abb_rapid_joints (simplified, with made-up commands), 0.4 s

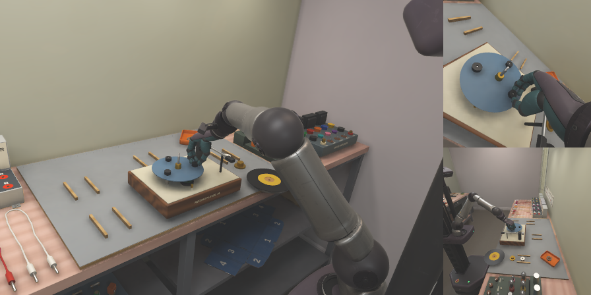R joints -39 40 -67 88 67 49 -50, 643 -8 128, 1 0 -100, 100 8 1, 13, tips 16 41 121, 26 71 126, 6 67 125, -10 40 62, -21 39 56. Torso joints 591. Base. Camera -114 644 637, 65 -64 -41, -66 -74 11
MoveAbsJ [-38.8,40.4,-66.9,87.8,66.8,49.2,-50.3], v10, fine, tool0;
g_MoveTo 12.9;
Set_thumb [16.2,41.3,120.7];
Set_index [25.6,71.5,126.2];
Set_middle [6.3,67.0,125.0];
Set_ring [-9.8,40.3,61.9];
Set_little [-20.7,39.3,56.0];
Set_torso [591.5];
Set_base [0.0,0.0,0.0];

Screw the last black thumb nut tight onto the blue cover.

MoveAbsJ [-40.4,44.2,-66.7,82.6,65.3,49.2,-42.7], v80, fine, tool0;
g_MoveTo 21.7;
Set_thumb [15.2,27.3,124.7];
Set_index [23.8,65.4,125.4];
Set_middle [6.3,65.0,125.0];
Set_ring [-9.8,41.3,64.9];
Set_little [-20.5,38.3,58.2];
Set_base [-0.4,-1.0,-0.3];
